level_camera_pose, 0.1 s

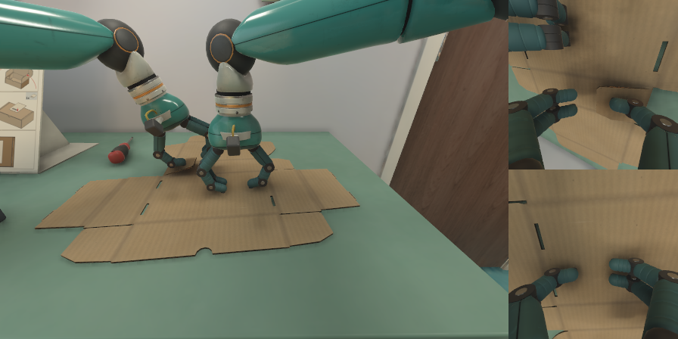R -33 218 334, 0 100 0, -99 0 -10, 39, tips 0 -28 129, 12 28 130, -12 28 130. L -132 192 411, 36 92 15, -93 37 -4, 41, tips 0 30 131, 12 -28 130, -12 -28 130. Base. Head -7 28. Camera 220, 0 47 88, 100 0 0
R492554333500600500401500490039t500500500i500500500m500500500 L467548353536592515407537496041t500500500i500500500m500500500 B500500500 E500500

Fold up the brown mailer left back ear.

R492558333500600499401500490047t500499502i500506503m500507503 L468550353534593515406535496041
